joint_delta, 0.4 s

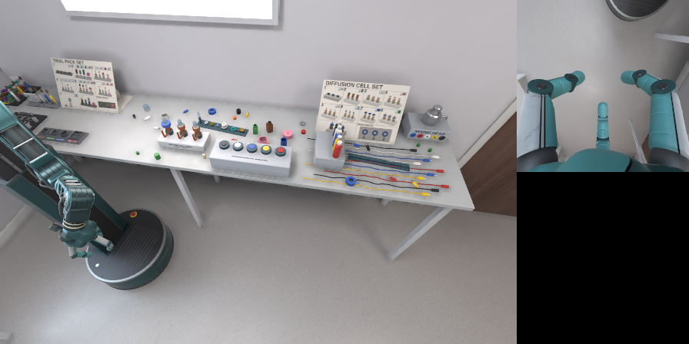R joints 19 21 91 -42 -108 -103, 439 -201 137, 0 0 -100, 37 93 0, 63, tips 0 -40 153, 34 20 152, -34 20 153. Torso joints 835. Base. Camera 1122 -335 986, -22 58 -79, 95 32 -3

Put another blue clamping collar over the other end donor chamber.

R501500500500500500501t500500500i500500500m500500500 B626495451
